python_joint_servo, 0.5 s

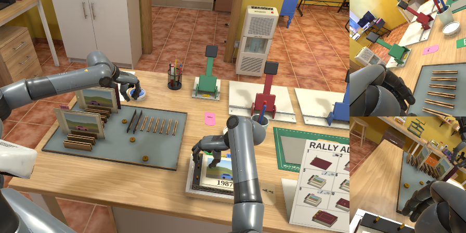R joints 56 40 -31 74 101 -91 -56, 616 -123 111, -10 11 -99, -8 99 12, 36, tips 17 20 124, 26 73 125, 6 73 125, -13 41 64. L joints 76 72 -68 91 85 -53 15, 704 266 195, 4 2 -100, -92 39 -3, 13, tips 16 -32 123, 25 -62 125, 6 -61 125, -13 -40 67. Torso joints 555. Base. Camera 12 -329 870, 66 37 -65, 50 -86 3
right.servo_j([0.983, 0.696, -0.534, 1.299, 1.758, -1.589, -0.983])
right.gripper.move(0.036)
right.move_thumb(0.017, 0.020, 0.124)
right.move_index(0.026, 0.073, 0.125)
right.move_middle(0.006, 0.073, 0.125)
right.move_ring(-0.013, 0.041, 0.064)
left.servo_j([1.334, 1.264, -1.195, 1.589, 1.488, -0.925, 0.266])
left.gripper.move(0.013)
left.move_thumb(0.016, -0.032, 0.123)
left.move_index(0.025, -0.062, 0.125)
left.move_middle(0.006, -0.061, 0.125)
left.move_ring(-0.013, -0.040, 0.067)
torso.move(0.555)
base.move(0.000, 0.000, 0.000)

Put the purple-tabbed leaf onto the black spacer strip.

right.servo_j([0.885, 0.795, -0.466, 1.398, 1.780, -1.471, -0.650])
right.gripper.move(0.037)
right.move_thumb(0.016, 0.019, 0.124)
right.move_index(0.026, 0.072, 0.125)
right.move_ring(-0.013, 0.041, 0.066)
left.servo_j([1.303, 1.355, -1.216, 1.539, 1.320, -0.951, 0.577])
left.gripper.move(0.014)
